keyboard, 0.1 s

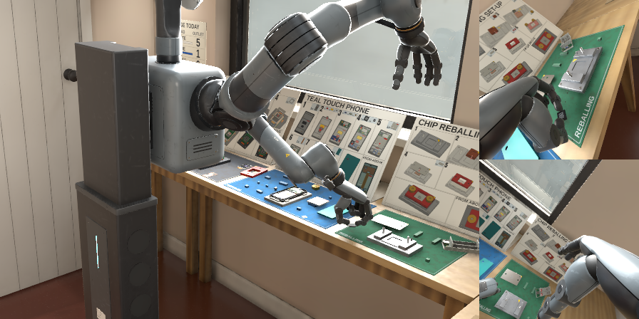R 422 230 1315, 0 100 1, 75 -1 66, 96, tips 17 -13 122, 29 106 123, 6 107 125, -18 107 121. L 335 649 1385, 1 100 1, -99 1 -13, 5, tips 17 -30 107, 25 -58 109, 6 -44 68, -13 -41 60. Base. Camera 667, 1 32 95, 100 -3 0

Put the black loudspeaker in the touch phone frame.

L> r5 x5
